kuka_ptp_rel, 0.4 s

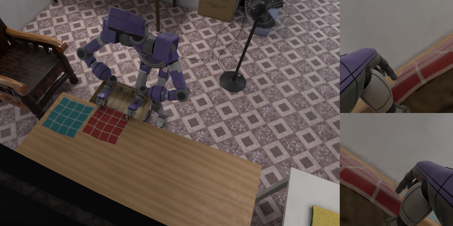R joints 60 53 -88 121 -53 -74 106, 469 -147 794, 71 2 -71, 71 1 71, 36, tips 15 11 125, 15 82 126, 7 44 75, -10 40 66. L joints 56 39 -85 119 -53 -81 96, 461 76 794, 71 1 -71, -71 0 -71, 36, tips 15 -11 124, 15 -82 125, 7 -43 74, -10 -40 66. Torso joints 387. Base. Camera 1078 644 2184, -48 -20 -86, -41 91 1

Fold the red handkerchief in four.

R: PTP_REL {A1 -0.38, A2 0.32, A3 -0.17, A4 0.45, A5 -1.28, A6 -0.29, A7 0.25}
R: GRIP(21.4)
R: SET_thumb({thumb_x 0.0, thumb_y 12.2, thumb_z 0.0})
R: SET_index({index_x 0.0, index_y -10.4, index_z 0.0})
L: PTP_REL {A1 -0.39, A2 0.20, A3 -0.18, A4 0.34, A5 -1.22, A6 -0.35, A7 0.16}
L: GRIP(22.5)
L: SET_thumb({thumb_x 0.0, thumb_y -10.9, thumb_z 0.0})
L: SET_index({index_x 0.0, index_y 10.4, index_z 0.0})
